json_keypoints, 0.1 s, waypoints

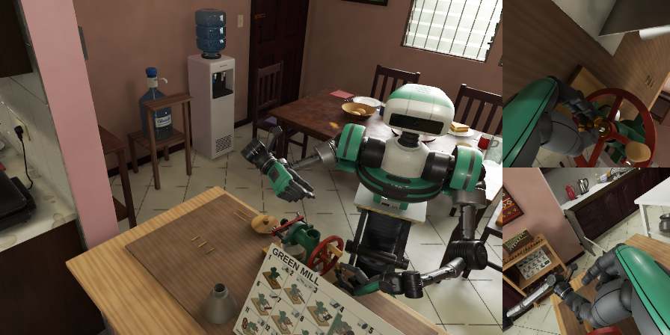R 502 -243 413, -30 83 -46, 93 37 6, 12, tips 15 28 124, 16 66 125, 6 43 74, -10 40 66, -22 39 59. L 497 -107 145, -50 -87 3, -38 24 89, 10, tips 15 -33 124, 24 -57 125, 6 -59 125, -10 -43 56, -22 -42 51. Base. Camera 1381 -63 1026, -78 -34 -52, -41 91 4
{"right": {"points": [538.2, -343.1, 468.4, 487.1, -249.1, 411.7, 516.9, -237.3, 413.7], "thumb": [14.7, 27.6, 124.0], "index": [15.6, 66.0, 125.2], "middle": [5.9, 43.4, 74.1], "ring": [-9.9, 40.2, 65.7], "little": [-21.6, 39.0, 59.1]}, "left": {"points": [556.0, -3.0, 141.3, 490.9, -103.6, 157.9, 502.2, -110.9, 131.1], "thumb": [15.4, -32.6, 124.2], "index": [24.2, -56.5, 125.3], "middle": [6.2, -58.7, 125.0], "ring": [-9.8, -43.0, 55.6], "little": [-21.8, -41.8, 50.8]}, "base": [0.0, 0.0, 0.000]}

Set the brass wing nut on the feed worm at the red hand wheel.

{"right": {"points": [538.5, -342.6, 469.1, 487.1, -248.9, 412.4, 516.9, -236.9, 414.3], "thumb": [14.8, 27.4, 124.0], "index": [14.9, 66.2, 125.0], "middle": [5.8, 43.6, 74.2], "ring": [-9.9, 40.2, 65.8], "little": [-21.4, 39.0, 59.1]}, "left": {"points": [554.6, -7.7, 140.1, 491.7, -109.8, 152.0, 499.3, -114.6, 134.2], "thumb": [16.9, -44.5, 120.9], "index": [22.8, -51.8, 123.5], "middle": [6.0, -54.4, 123.6], "ring": [-10.1, -42.5, 56.0], "little": [-21.4, -41.6, 51.1]}, "base": [0.0, 0.6, 0.000]}
